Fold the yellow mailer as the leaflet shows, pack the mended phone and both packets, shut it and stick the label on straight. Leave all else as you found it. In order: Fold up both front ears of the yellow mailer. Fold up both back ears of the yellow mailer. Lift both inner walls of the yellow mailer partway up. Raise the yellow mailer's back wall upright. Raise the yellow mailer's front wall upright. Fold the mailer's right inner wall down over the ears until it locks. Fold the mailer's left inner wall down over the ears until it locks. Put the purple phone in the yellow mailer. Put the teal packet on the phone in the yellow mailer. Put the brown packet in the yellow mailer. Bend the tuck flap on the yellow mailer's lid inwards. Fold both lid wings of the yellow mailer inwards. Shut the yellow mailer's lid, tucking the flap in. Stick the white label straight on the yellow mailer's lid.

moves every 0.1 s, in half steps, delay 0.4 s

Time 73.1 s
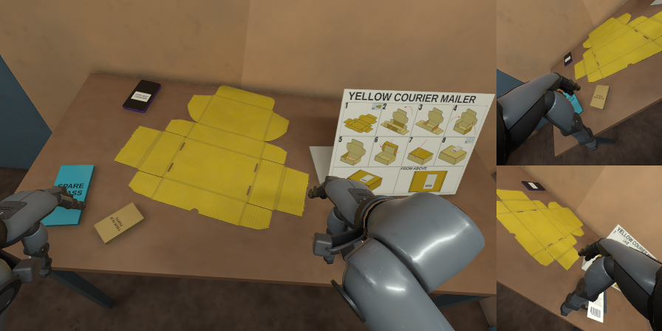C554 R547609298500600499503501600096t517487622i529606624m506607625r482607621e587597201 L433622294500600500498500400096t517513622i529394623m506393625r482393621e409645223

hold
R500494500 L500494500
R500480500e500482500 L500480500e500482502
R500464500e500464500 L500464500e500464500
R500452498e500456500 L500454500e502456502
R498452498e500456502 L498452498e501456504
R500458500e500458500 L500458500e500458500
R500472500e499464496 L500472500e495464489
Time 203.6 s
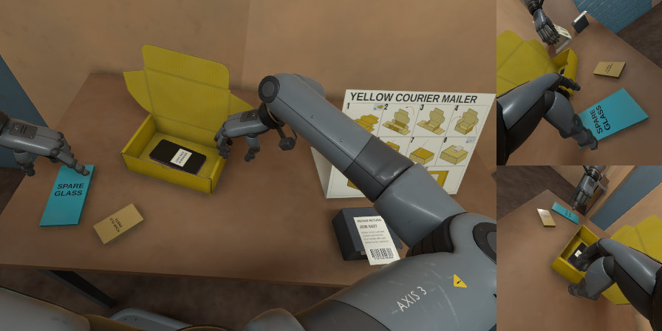C554 R510631351500600500403500525037t517520623i526573625m506574625r485573621e565567267 L404645340502600500401502485071t517513622i529395624m506456575r487460566e323553286

hold
hold
hold
hold
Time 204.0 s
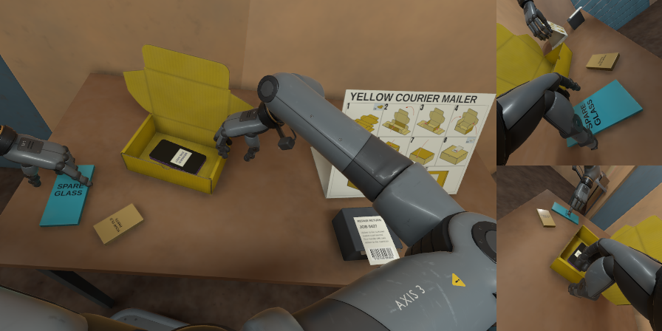C554 R509631351500600500403500525037t517520623i526573625m506574625r485573621e565567267 L404653339502600500401502485071t517513622i529395624m506456575r487460566e322562285

hold
hold
hold
hold
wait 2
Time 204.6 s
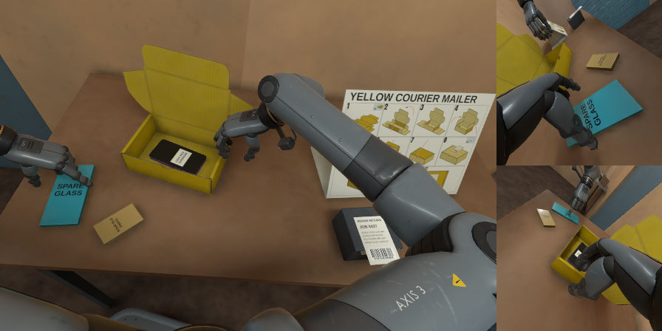C554 R509631351500600500403500525037t517520623i526573625m506574625r485573621e565567267 L404653339502600500401502485071t517513622i529395624m506456575r487460566e322562285

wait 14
L498500484500496500500
L495500471500494500500
L497500477500496500500
hold
L500500500
hold
hold
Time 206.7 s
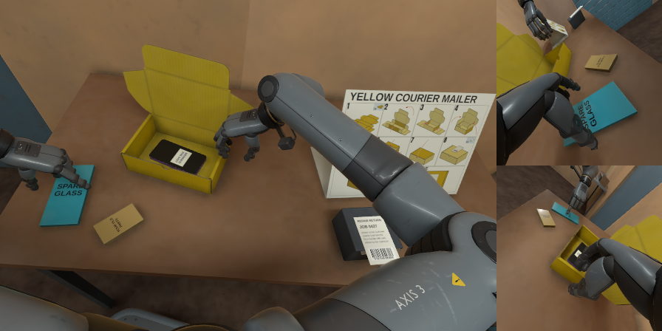C554 R509631351500600500403500525037t517520623i526573625m506574625r485573621e565567267 L403653336502600500402502483071t517513622i529395624m506456575r487460566e322557284

hold
hold
hold
hold
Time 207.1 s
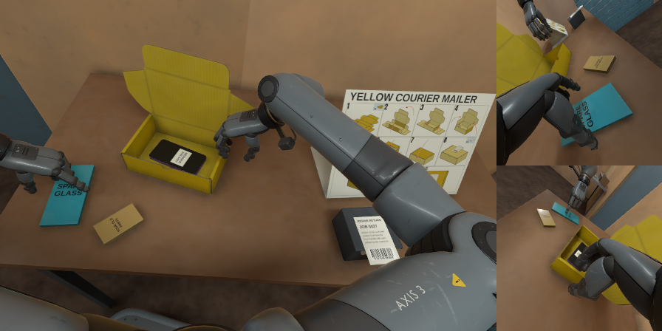C554 R509631351500600500403500525037t517520623i526573625m506574625r485573621e565567267 L403653335502600500402502482071t517513622i529395624m506456575r487460566e322556284

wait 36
L497516500t500497501i500503501
L497534500
L498534501
L498528501
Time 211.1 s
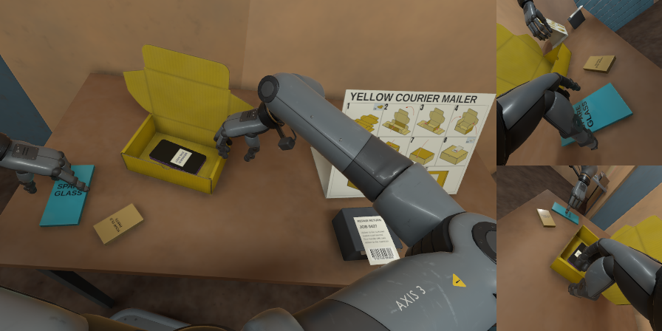C554 R509631351500600500403500525037t517520623i526573625m506574625r485573621e565567267 L403653335502600500402502482071t517513622i529395624m506456575r487460566e322556284

L500522500
L502516499
L500508500
hold
